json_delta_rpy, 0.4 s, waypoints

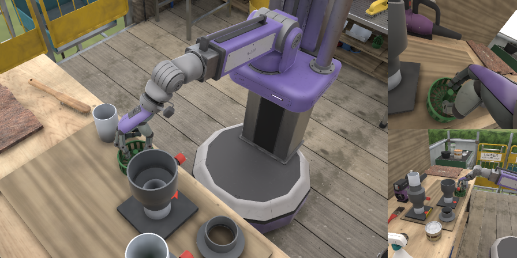R 683 -40 966, 17 21 -96, 78 -62 0, 35, tips 15 20 122, 24 70 123, 6 71 122, -9 31 78, -18 32 71. Base. Camera 1076 483 1779, -51 -42 -75, -63 77 0

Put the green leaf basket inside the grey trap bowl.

{"arm": {"position": {"x": -0.2, "y": -0.1, "z": -5.2}, "grip": 0.36, "thumb": {"thumb_x": -0.3, "thumb_y": 3.0, "thumb_z": -0.2}, "index": {"index_x": -0.1, "index_y": 1.1, "index_z": 0.0}, "middle": {"middle_x": 0.0, "middle_y": 0.1, "middle_z": 0.9}, "ring": {"ring_x": 0.0, "ring_y": 0.0, "ring_z": -0.8}, "little": {"little_x": 1.0, "little_y": 0.0, "little_z": 0.1}}, "base": {"forward": 0.0, "left": 0.1, "turn_left": 0.0}}
